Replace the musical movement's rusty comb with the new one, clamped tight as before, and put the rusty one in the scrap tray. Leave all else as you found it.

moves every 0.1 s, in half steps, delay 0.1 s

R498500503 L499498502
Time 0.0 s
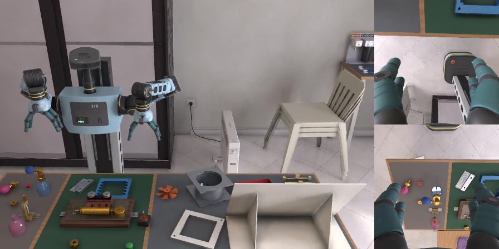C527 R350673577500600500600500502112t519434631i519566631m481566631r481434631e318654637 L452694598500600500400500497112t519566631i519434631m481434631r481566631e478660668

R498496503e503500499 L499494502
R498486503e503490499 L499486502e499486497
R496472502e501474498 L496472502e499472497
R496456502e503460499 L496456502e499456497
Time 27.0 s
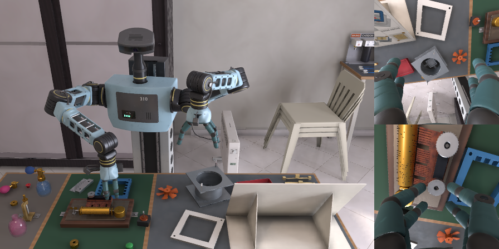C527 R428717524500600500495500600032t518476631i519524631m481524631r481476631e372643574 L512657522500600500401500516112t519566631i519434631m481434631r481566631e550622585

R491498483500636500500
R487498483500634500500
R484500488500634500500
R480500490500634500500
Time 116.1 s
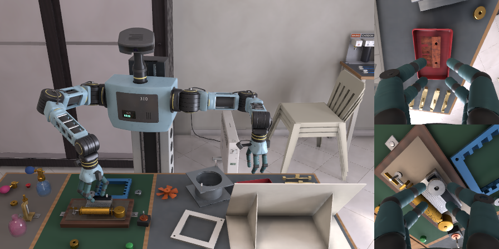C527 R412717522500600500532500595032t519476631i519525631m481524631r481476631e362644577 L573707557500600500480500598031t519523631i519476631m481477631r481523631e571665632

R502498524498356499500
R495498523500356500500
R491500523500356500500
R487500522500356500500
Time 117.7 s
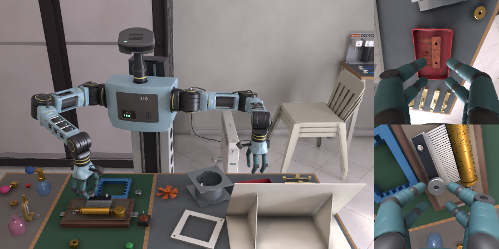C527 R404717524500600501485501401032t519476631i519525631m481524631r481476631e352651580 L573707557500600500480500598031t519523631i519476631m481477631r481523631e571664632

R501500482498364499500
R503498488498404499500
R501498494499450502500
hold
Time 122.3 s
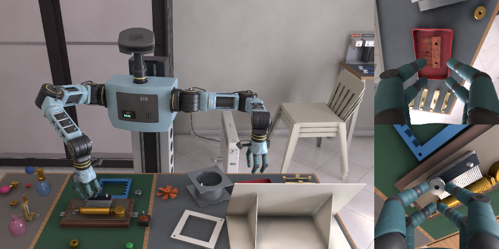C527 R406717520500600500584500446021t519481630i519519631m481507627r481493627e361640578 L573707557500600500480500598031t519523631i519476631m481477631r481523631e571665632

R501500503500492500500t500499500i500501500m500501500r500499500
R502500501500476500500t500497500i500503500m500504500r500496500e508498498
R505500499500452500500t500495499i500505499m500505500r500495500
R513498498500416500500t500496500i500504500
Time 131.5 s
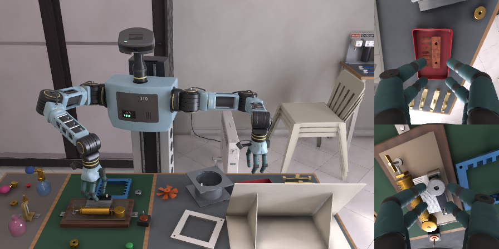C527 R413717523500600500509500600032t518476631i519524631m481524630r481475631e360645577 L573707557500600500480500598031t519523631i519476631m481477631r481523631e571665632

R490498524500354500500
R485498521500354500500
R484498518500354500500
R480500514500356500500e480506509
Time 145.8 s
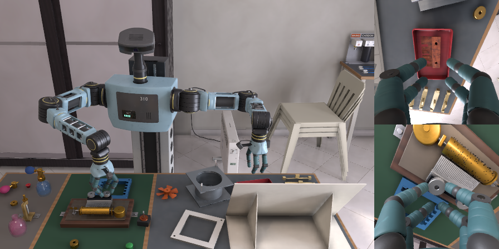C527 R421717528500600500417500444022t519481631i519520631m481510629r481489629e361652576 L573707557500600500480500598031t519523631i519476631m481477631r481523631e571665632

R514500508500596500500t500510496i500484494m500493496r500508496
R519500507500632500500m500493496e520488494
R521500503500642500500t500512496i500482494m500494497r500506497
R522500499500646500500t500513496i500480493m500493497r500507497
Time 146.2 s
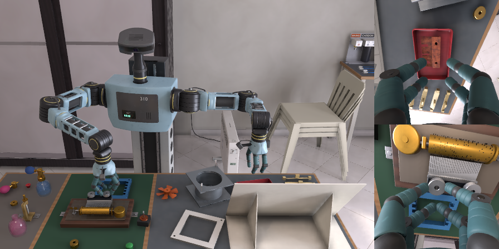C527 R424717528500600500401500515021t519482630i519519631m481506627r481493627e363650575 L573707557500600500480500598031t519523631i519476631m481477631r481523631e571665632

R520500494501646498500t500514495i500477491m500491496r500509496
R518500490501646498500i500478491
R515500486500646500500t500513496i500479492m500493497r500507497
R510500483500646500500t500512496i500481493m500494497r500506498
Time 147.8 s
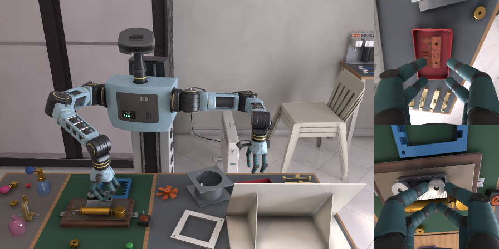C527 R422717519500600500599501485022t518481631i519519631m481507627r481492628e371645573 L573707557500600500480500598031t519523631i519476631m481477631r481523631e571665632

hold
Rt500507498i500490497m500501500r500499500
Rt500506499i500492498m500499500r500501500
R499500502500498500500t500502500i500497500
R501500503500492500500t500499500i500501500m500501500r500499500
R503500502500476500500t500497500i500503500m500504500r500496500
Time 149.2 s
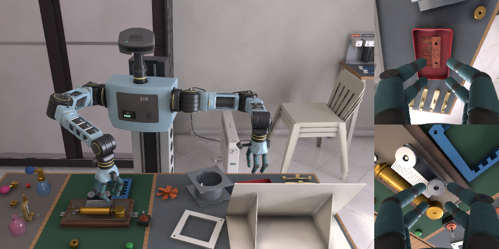C527 R427717521500600500550500587032t518475631i519524631m481523631r481477631e371648573 L573707557500600500480500598031t519523631i519476631m481477631r481523631e571665632

R501498526498350499500
R494498525500350500500
R490498524500352500500
R485498521500352500500
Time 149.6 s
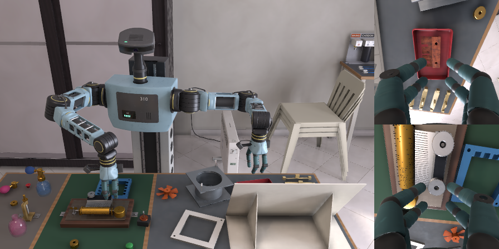C527 R428717525500600500464500593032t518475631i519524631m481524631r481476631e368649573 L573707557500600500480500598031t519523631i519476631m481477631r481523631e571665632

R481500519500352500500e478504505
R477500514500350500500e477502507
R478500510500358500500
R482498506500400500500
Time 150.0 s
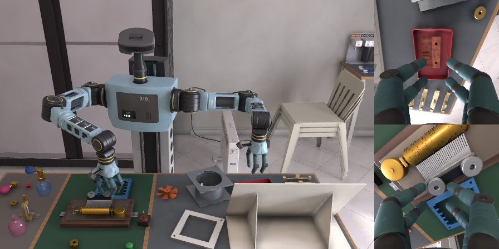C527 R424717528500600500405500531032t518475631i519524631m481524631r481476631e364650575 L573707557500600500480500598031t519523631i519476631m481477631r481523631e571665632

R491498504500448500500
hold
hold
hold
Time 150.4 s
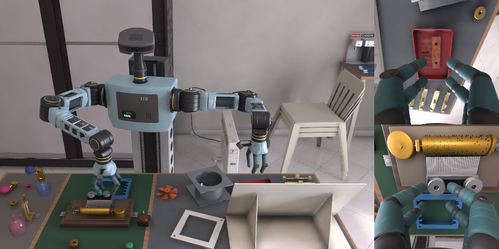C527 R423717528500600500400500498032t518475631i519524631m481524631r481476631e363650575 L573707557500600500480500598031t519523631i519476631m481477631r481523631e571665632

Rt500505500i500495500m500495500r500506500
hold
Rt500505500i500495500
Rt500501499i500498499r500502499
Rt500507498i500489497m500491497r500510497
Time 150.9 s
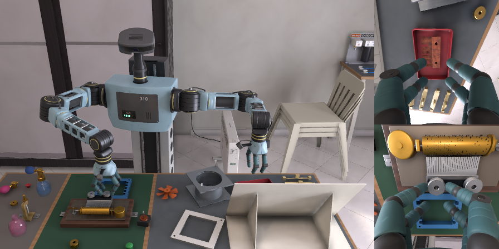C527 R423717528500600500400500499025t518479631i519521631m481519631r481481631e363650575 L573707557500600500480500598031t519523631i519476631m481477631r481523631e571665632

Rt500512495i500480492m500482493r500519492
R501500503500506500500t500515494i500476490m500479490r500522490
R506500501500544500500m500485493r500515492
R513498498500588500500t500516494i500476489m500489495r500510495
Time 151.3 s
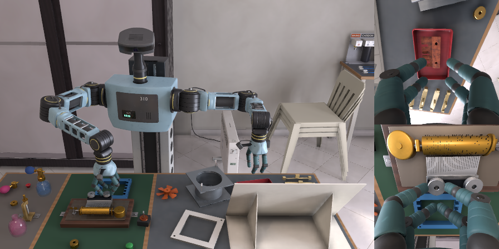C527 R424717528500600500401500512021t518481630i519519631m481506626r481495626e363650575 L573707557500600500480500598031t519523631i519476631m481477631r481523631e571665632

R516498496498620499500
R519498493498632499500t500515495
R516498489498636499500
R514498485500636500500
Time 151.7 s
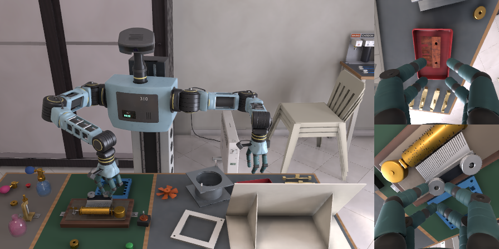C527 R426717527500600500430500571021t518482630i519519631m481506626r481495626e367650574 L573707557500600500480500598031t519523631i519476631m481477631r481523631e571665632

R509498482500636500500e526490495
R504500481500636500500i500477490m500491496r500509496
R500498481498636499500t501514495m500492496r500508496
R497498482498636499500t501513496i500478491m500493497r500508497
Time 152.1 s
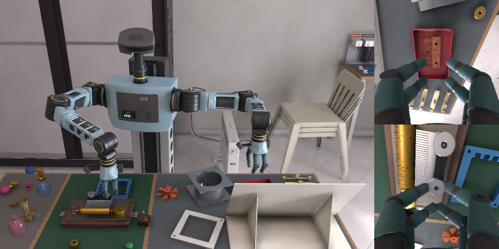C527 R428717524500600500503500600021t518482630i519519631m481506627r481495626e370648573 L573707557500600500480500598031t519523631i519476631m481477631r481523631e571665632

R493500481498636499500i500479492r500507497
R487500483500636500500t500512496i500480492m500494497r500506497
R485500486500636500500t500511496i500481493m500495498r500505498
R481500489500636500500t500510497i500483494m500497499r500504499
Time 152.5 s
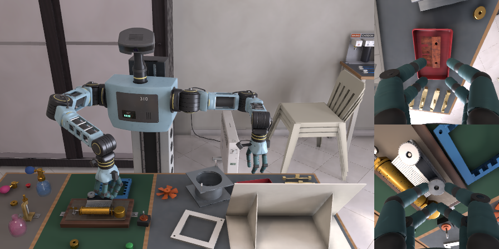C527 R426717520499600500575500566021t519481630i519519631m481507627r481494627e372648573 L573707557500600500480500598031t519523631i519476631m481477631r481523631e571665632

R479498492500636500500i500484494r500503499
R478498498500636500500t500510497m500498499r500502499e497482505
R477500503500636500500t500509497i500485495m500498499
R478500505500630500500i500486495m500499499r500501499
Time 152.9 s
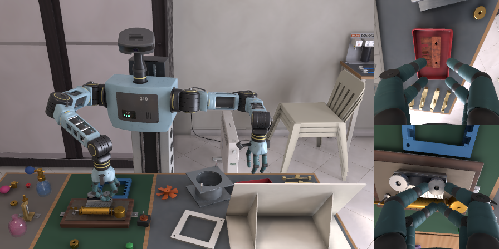C527 R422717519500600500598501482021t519481631i519519631m481507627r481494627e371645573 L573707557500600500480500598031t519523631i519476631m481477631r481523631e571665632

R485500505500592500500t500508498
R491498504500548500500
Rt500509497i500485495m500498499r500502499
hold
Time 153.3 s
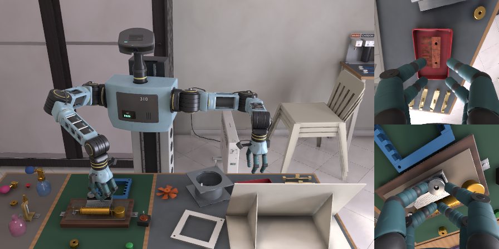C527 R421717520500600501588501453022t519481631i519519631m481508627r481494627e370643574 L573707557500600500480500598031t519523631i519476631m481477631r481523631e571665632

hold
R499500502498498499500t500508498i500488496
R499500502500492500500t500503500i500496499m500499500r500501500
R502500501500476500500t500499500i500501500m500501500r500499500
R507500500500452500500t500497500i500503500m500503500r500497500
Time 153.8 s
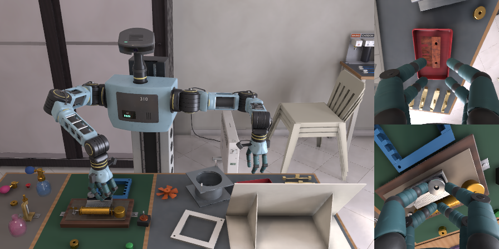C527 R421717519500600501590501457024t519480631i519520631m481508627r481493627e370644574 L573707557500600500480500598031t519523631i519476631m481477631r481523631e571665632

R512500500500416500500t500495499i500505499m500505500r500495500
R516500500498386499500t500496500i500504500
R519498504498366499500i500501500m500507501r500493501
R521498508498358499500t500500501i500500501m500509502r500490502
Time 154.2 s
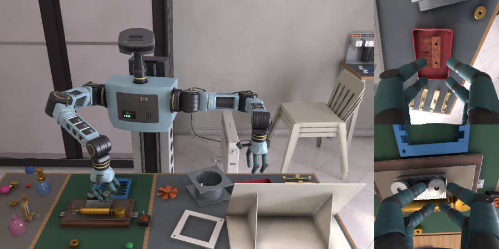C527 R424717519500600500599500515032t519475631i519524631m481513628r481488627e371646573 L573707557500600500480500598031t519523631i519476631m481477631r481523631e571665632

R519498511500356500500m500509503r500490503
R516500517499356502500m500508503r500491503
R514500520500356500500i500501500
R510500522500358500500r500496501
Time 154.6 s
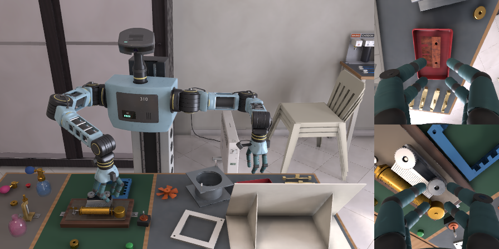C527 R427717521500600500553500585032t519476632i519524631m481522631r481478631e372648573 L573707557500600500480500598031t519523631i519476631m481477631r481523631e571665632

R504498524500358500500m500502500
R499498525500358500500
R493498524498356499500m500501500e481498505
R490500524500356500500e477500507
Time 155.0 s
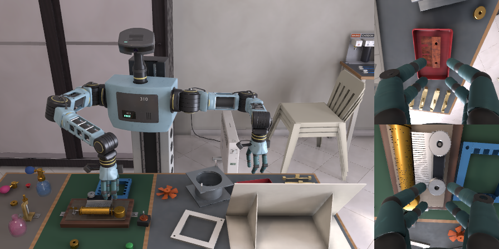C527 R428717525500600500472500596032t519476632i519525631m481524631r481476631e369649573 L573707557500600500480500598031t519523631i519476631m481477631r481523631e571665632

R485500521500356500500
R481500519500356500500
R478498513500356500500
R478498510500364500500
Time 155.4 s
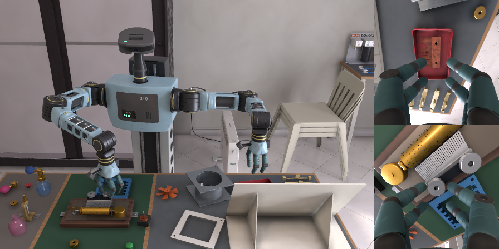C527 R425717528500600500409500541032t519476632i519525631m481524631r481476631e365650574 L573707557500600500480500598031t519523631i519476631m481477631r481523631e571665632

R482498506500404500500
R491500504500450500500
hold
hold
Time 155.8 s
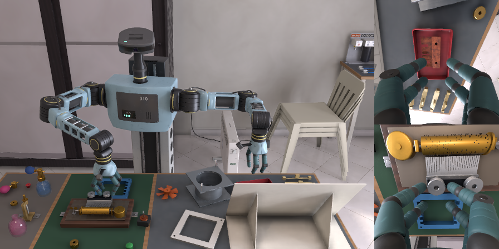C527 R423717528500600500400500500032t519476632i519525631m481524631r481476631e363651575 L573707557500600500480500598031t519523631i519476631m481477631r481523631e571665632

R499498502
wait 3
R499498502
hold
hold
Rt500506499i500494499m500495500r500504500
Ri500494499
Rt500506500i500495500r500504500
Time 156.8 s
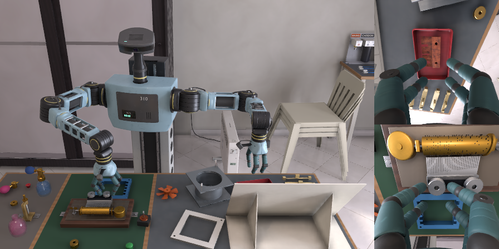C527 R423717528500600500400500500025t519480631i519521631m481521631r481478631e363651575 L573707557500600500480500598031t519523631i519476631m481477631r481523631e571665632

Rt500501500i500499500m500499500
Rt500506498i500491498m500492498r500508498
Rt500512495i500482493m500483494r500516494
Rt500516493i500476489m500478490r500522490
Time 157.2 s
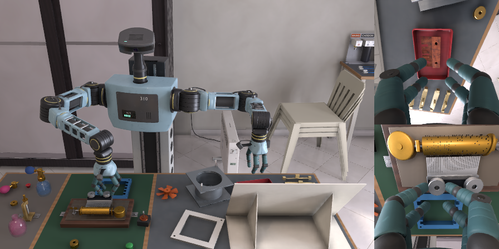C527 R423717528500600500400500500021t519482631i519519631m481510628r481489628e363651575 L573707557500600500480500598031t519523631i519476631m481477631r481523631e571665632

Rt500515494i500477490m500484492r500516492
R502498501500524500500t500516494i500476490m500490496r500510496
R509498501500566500500t500515495i500477491m500492497r500508497
R515498498500606500500i500478491m500493497r500507497
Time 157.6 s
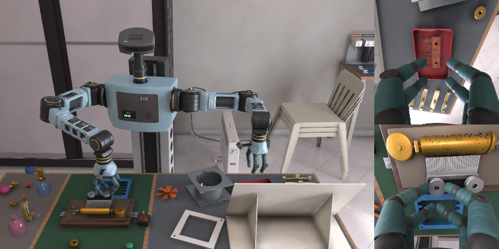C527 R424717528500600500401500513021t518482630i519519631m481505626r481494626e363651575 L573707557500600500480500598031t519523631i519476631m481477631r481523631e571665632

R518498494498628499500t500514495i500479492m500494497r500506497e522488495
R517498491498634499500t500512496i500481493m500496498r500504498e525488494
R513498487500636500500t500510496i500483494m500498499r500502499e524490496
R511498486500636500500t500509497i500485495m500499500r500501500e524492496
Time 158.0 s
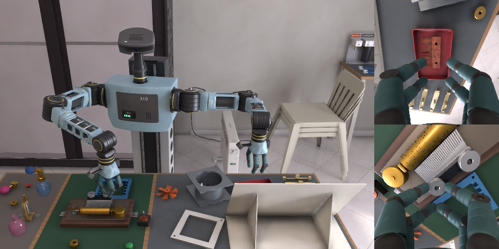C527 R427717526500600500447500585021t518482631i519520631m481506627r481493627e367649574 L573707557500600500480500598031t519523631i519476631m481477631r481523631e571665632

R506498483500636500500i500486495m500501500r500500501
R502498480500636500500
R500498481500636500500t500508498i500487496
R494498482498634499500r500499500
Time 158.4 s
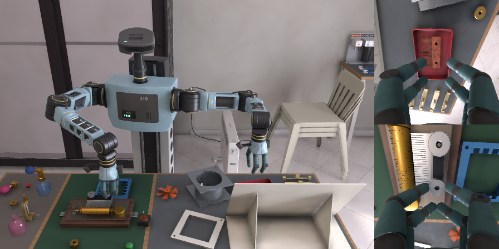C527 R428717523500600500515500599021t518482631i519520631m481507627r481493628e371648573 L573707557500600500480500598031t519523631i519476631m481477631r481523631e571665632

R491498483498634499500m500500501
R486500485500634500500t500507498i500488496m500501501
R484500488500636500500i500489497m500502501r500498501
R482498491500636500500t500506498i500490497m500503501r500497501
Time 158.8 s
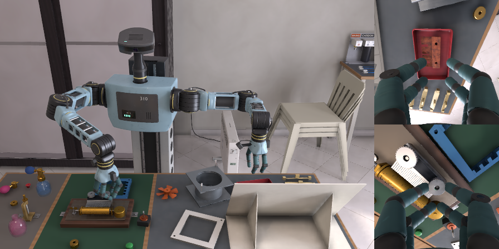C527 R426717520500600500581500558022t518482631i519520631m481508628r481491628e372648573 L573707557500600500480500598031t519523631i519476631m481477631r481523631e571665632

R480498495500636500500i500491497e501484503
R478498498500636500500
R477500503500636500500t500508498i500489497m500499500r500501500
R481498505500612500500t500510497i500487496m500497499r500504499
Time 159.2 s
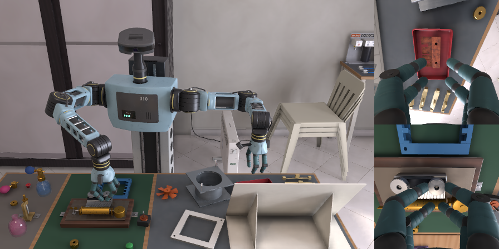C527 R422717519500600500598500481022t518481631i519519631m481510628r481489628e371645573 L573707557500600500480500598031t519523631i519476631m481477631r481523631e571665632

R488498504500568500500i500486495m500496498r500504498
Ri500487496m500497499
Rt500508497i500489496m500501500r500499500
Rt500508498i500491497m500502501r500497501
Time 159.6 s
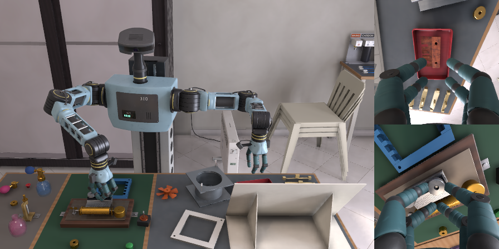C527 R421717520500600501588501453022t518481631i519519631m481507627r481492627e370644574 L573707557500600500480500598031t519523631i519476631m481477631r481523631e571665632

Rt500507498m500503501
Rt500504499i500495499m500501500r500499500
Rt500501500i500499500m500499499r500502499
R502500501500484500500t500498500i500502500m500500499r500500499
R504500500500464500500t500496500i500504500m500503500r500497500
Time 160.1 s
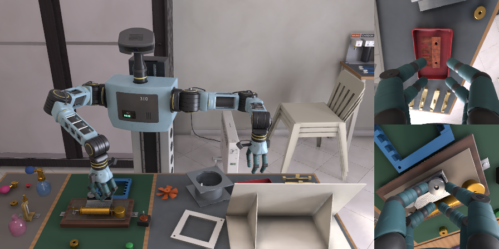C527 R421717520500600500589501455024t518480632i519520631m481509627r481491627e370644574 L573707557500600500480500598031t519523631i519476631m481477631r481523631e571665632

R510500499500432500500t500495500i500506500m500510502r500491502
R514498499500400500500t500495500i500504500m500512503r500489503
R518498501498374499500t500499500i500501500m500511503r500489503
R519498507498360499500r500492502
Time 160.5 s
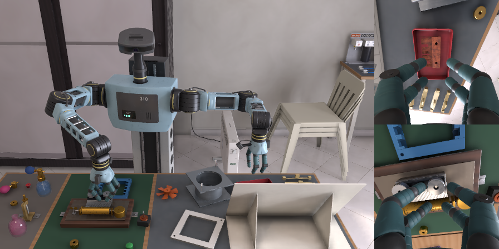C527 R424717519500600500599500515034t518475632i519525631m481520630r481480630e372646573 L573707557500600500480500598031t519523631i519476631m481477631r481523631e571665632

R519500511498356499500m500505501
R517500515500356500500r500497501
R515500518500356500500
R511498521500356500500
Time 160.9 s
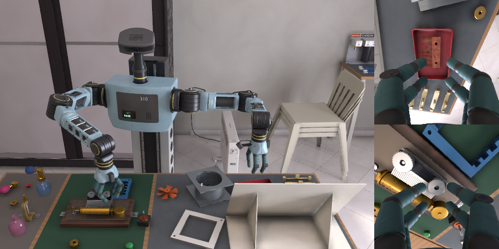C527 R427717521500600500553500585032t518476631i519524631m481524631r481476631e372648573 L573707557500600500480500598031t519523631i519476631m481477631r481523631e571665632

R506498525500356500500
R501500526500356500500
R496500526498356499500e485502502
R493500524498356499500
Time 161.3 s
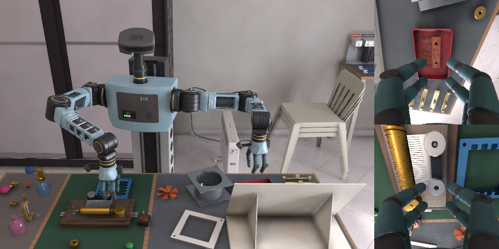C527 R428717525500600500481500598032t518476631i519524631m481524631r481476631e369649573 L573707557500600500480500598031t519523631i519476631m481477631r481523631e571665632

R488498521498356499500
R482498517500356500500
R479498515500356500500
R478500513500356500500
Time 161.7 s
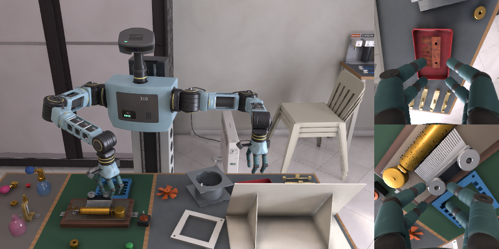C527 R425717528500600500408500540032t518476631i519524631m481524631r481476631e365650574 L573707557500600500480500598031t519523631i519476631m481477631r481523631e571665632

R480500509500382500500
R488498504500428500500
hold
hold
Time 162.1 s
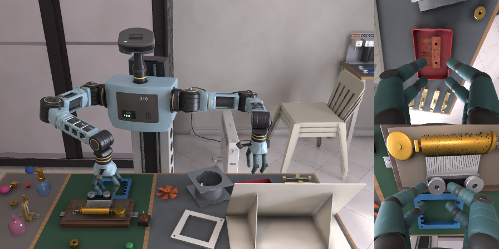C527 R423717528501600500400501499032t518476631i519524631m481524631r481476631e363651575 L573707557500600500480500598031t519523631i519476631m481477631r481523631e571665632

hold
R498500503
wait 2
Rt500506500i500494500m500496501r500505500
hold
Rt500506500i500494500m500496500r500505500
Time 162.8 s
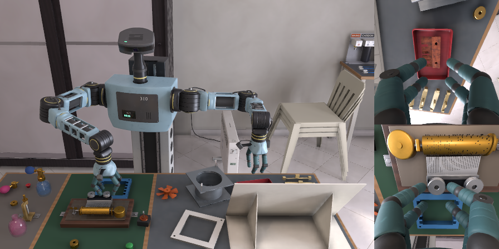C527 R423717529500600500400500499025t518480632i519521631m481522631r481479631e362651575 L573707557500600500480500598031t519523631i519476631m481477631r481523631e571665632

Rt500503499i500496499m500496499r500504499
Rt500509497i500486495m500488496r500512496
Rt500514494i500478491m500480492r500519492
R502498501500524500500t500514494i500478490r500517492
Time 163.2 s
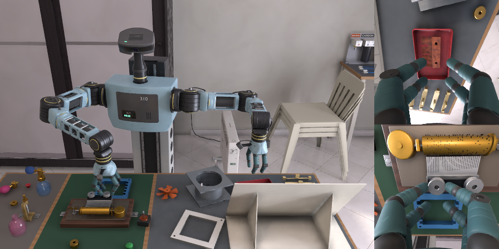C527 R423717529500600500400500499022t518481631i519519631m481514629r481486629e362651575 L573707557500600500480500598031t519523631i519476631m481477631r481523631e571665632

R510498499500566500500t500515494i500478491r500511495
R515498498500606500500t500512496i500481493m500496499r500504499e519488495
R518498494500628500500i500482494m500498500r500502500
R515498490500634500500t500511497i500483494
